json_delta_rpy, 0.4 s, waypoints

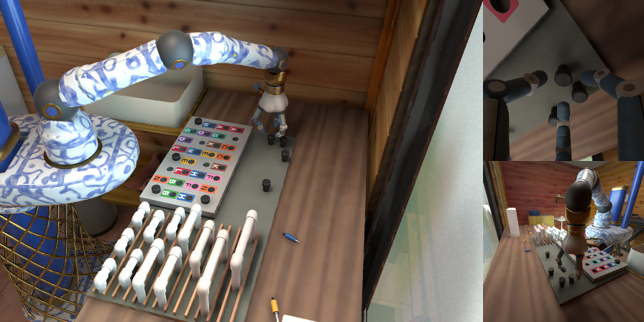R 641 195 76, 0 0 -100, 100 8 0, 47, tips 0 -31 147, 28 16 146, -27 16 146. Base. Camera 540 -947 920, 0 76 -65, 100 0 1

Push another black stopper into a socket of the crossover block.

{"arm": {"position": {"x": -0.3, "y": 0.5, "z": -23.1}, "grip": 0.13, "thumb": {"thumb_x": 0.0, "thumb_y": 13.9, "thumb_z": 0.1}, "index": {"index_x": -12.3, "index_y": -6.5, "index_z": 0.1}, "middle": {"middle_x": 12.1, "middle_y": -7.0, "middle_z": 0.1}}, "base": {"forward": -0.1, "left": -0.1, "turn_left": 0.0}}
